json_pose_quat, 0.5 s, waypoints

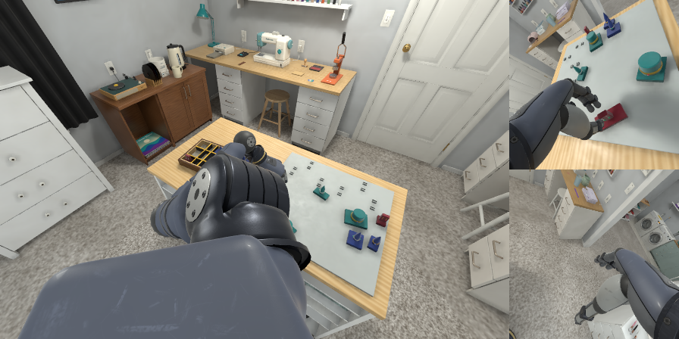R 496 -114 1292, 0 0 -100, 100 0 0, 96, tips 15 -12 123, 21 106 124, 4 106 125, -13 107 122, -28 104 102. L 227 549 937, 0 0 -100, -96 28 0, 20, tips 15 -29 124, 24 -65 125, 6 -65 125, -10 -40 66, -22 -39 60. Base. Head 79 46. Camera 66 79 1541, 13 68 -72, 98 -19 0
{"right": {"position": [0.496, -0.114, 1.292], "rotation": [0.000, -0.707, -0.707, 0.000], "gripper": 0.096, "thumb": [0.015, -0.012, 0.123], "index": [0.021, 0.106, 0.124], "middle": [0.004, 0.106, 0.125], "ring": [-0.013, 0.107, 0.122], "little": [-0.028, 0.104, 0.102]}, "left": {"position": [0.227, 0.549, 0.937], "rotation": [0.000, -0.602, 0.799, 0.001], "gripper": 0.020, "thumb": [0.015, -0.029, 0.124], "index": [0.024, -0.065, 0.125], "middle": [0.006, -0.065, 0.125], "ring": [-0.010, -0.040, 0.066], "little": [-0.022, -0.039, 0.060]}, "base": [0.000, 0.000, 0.000], "head": [1.382, 0.805]}

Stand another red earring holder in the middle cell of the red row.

{"right": {"position": [0.496, -0.113, 1.293]}, "left": {"position": [0.229, 0.546, 0.932], "rotation": [0.000, -0.600, 0.800, 0.000], "thumb": [0.015, -0.030, 0.124], "index": [0.024, -0.064, 0.126], "little": [-0.021, -0.039, 0.060]}, "head": [1.381, 0.806]}
